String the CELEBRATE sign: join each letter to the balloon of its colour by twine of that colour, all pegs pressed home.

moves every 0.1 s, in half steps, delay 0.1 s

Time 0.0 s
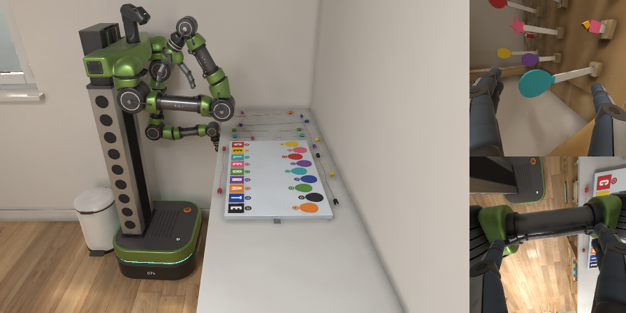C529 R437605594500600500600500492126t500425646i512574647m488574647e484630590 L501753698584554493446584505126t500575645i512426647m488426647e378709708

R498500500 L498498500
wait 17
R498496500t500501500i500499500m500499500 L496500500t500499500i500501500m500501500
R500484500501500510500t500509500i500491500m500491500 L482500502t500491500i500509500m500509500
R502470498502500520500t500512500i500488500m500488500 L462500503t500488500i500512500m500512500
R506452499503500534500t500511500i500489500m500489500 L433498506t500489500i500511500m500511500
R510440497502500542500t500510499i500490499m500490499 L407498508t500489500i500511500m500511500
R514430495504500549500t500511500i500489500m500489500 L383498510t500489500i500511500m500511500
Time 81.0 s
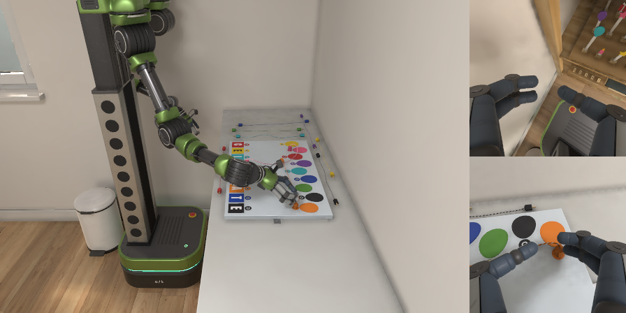C529 R547673492584551482484492402029t500478630i512521630m488529637e437639548 L443709699547578541537525411025t500522629i512480630m488479630e337617705

R480440544520522522500m500493495
R483448559524526526500m500496497
R488458573526528528500
R489470583527530531500
R490478589527532531500m500499500
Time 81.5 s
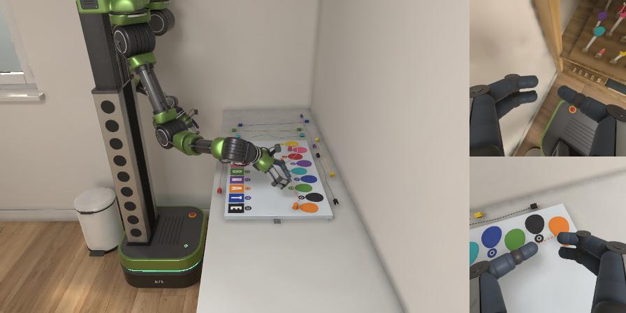C529 R543663502572565478470501405025t500478630i512521630m488521631e435643556 L443709699547578541537525411025t500522629i512480630m488479630e337617705

R492486592527532531500
R492490594526532528500
R494494594528532529500
R494496594526532528500
R494496594528532529500
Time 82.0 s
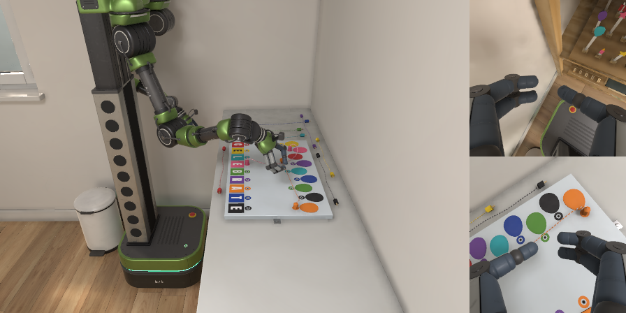C529 R541661519552582478449509415025t500478630i512521630m488520631e435644563 L443709699547578541537525411025t500522629i512480630m488479630e337617705

R494500594526532528500
R494502592526532528500
R494506592525534530500
R494508590525534530500
R494512590526534528500
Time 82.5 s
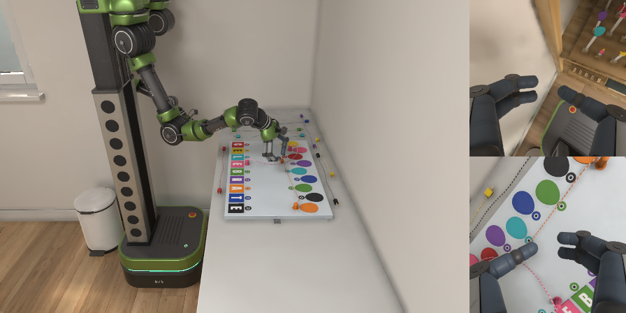C529 R540662536533593483431511428025t500478630i512521630m488520631e438644567 L443709699547578541537525411025t500522629i512480630m488479630e337617705

R494516588526534528500
R495522584526534528500
R493528582524534528500
R494532574522532526500
R494532566520530524500
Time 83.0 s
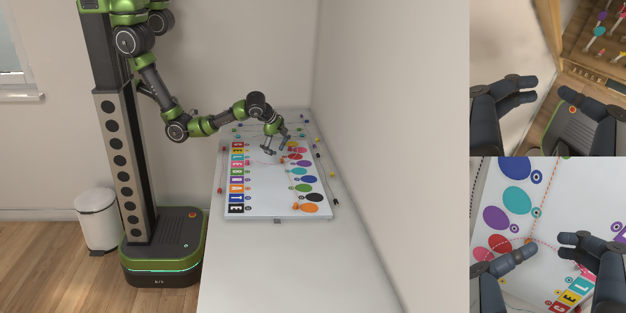C529 R539666553511599494415506448025t500478630i512521630m488520631e441644571 L443709699547578541537525411025t500522629i512480630m488479630e337617705

R495528552516524520500
R496522540513518515500
R498514526507512509500
hold
hold
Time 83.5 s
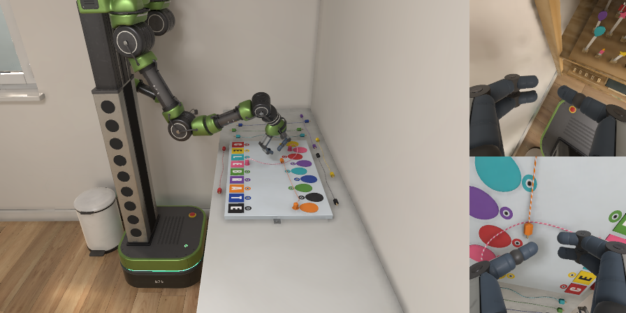C529 R538671563498600504407499463025t500478630i512521630m488520631e443643573 L443709699547578541537525411025t500522629i512480630m488479630e337617705

hold
hold
R534508503500504500500
R566520506500510502500
R568538506
R544552504
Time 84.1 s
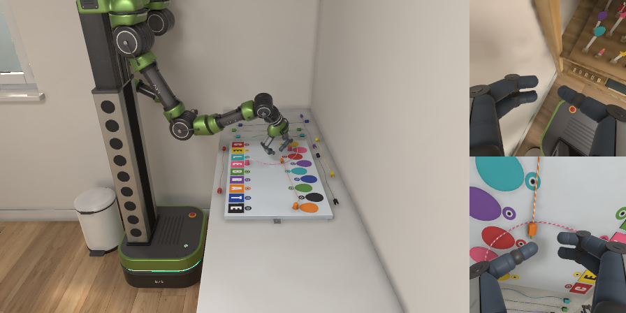C529 R543673564497600505406499466025t500478630i512521630m488520631e449640573 L443709699547578541537525411025t500522629i512480630m488479630e337617705

R516556501
R502550500
R498538500
R498528500
R498520500
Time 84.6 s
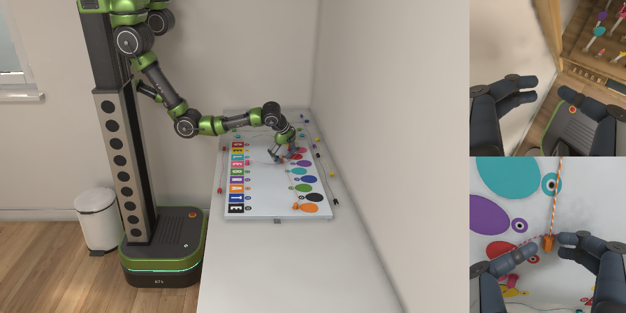C529 R547683564496600505405498468025t500478630i512521630m488520631e449640573 L443709699547578541537525411025t500522629i512480630m488479630e337617705

R498514502
R498510502
hold
hold
R498502500
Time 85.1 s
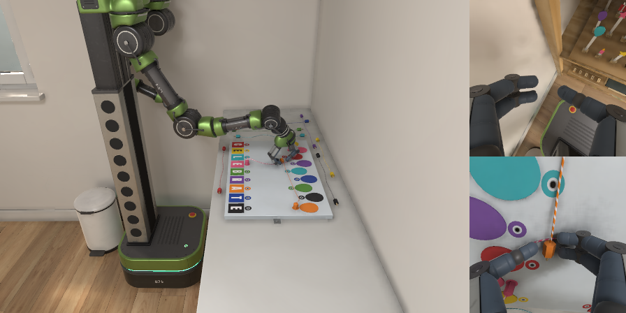C529 R547685565497600505405499468025t500479629i512521630m488520631e449640573 L443709699547578541537525411025t500522629i512480630m488479630e337617705

R498502500500500500500
hold
Rt500503501i500496500m500496500
Rt500504501i500495500m500495500
Rt500504500m500495500
Rt500505500i500495500m500495500
Rt500505500i500495500m500495500
